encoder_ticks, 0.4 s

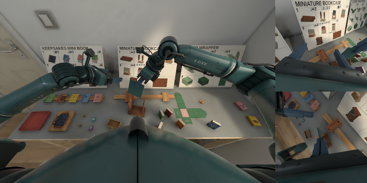R joints 78 32 -74 109 -91 73 11, 425 0 217, 4 49 -87, 89 -41 -19, 2. L joints 46 57 -49 130 -133 55 28, 480 129 230, 67 -49 -56, -62 -79 -4, 93. Torso joints 415. Base. Head 0 50. Camera 107 0 539, 65 0 -76, 0 -100 0
2932,2417,1206,3287,1007,2882,2178,2,2568,2694,1487,3526,536,2676,2368,93,415,0,0,2048,2048,2614

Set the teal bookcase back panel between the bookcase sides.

2969,2381,1162,3304,966,2942,2096,0,2613,2687,1481,3501,596,2852,2436,93,415,0,0,2048,2048,2614
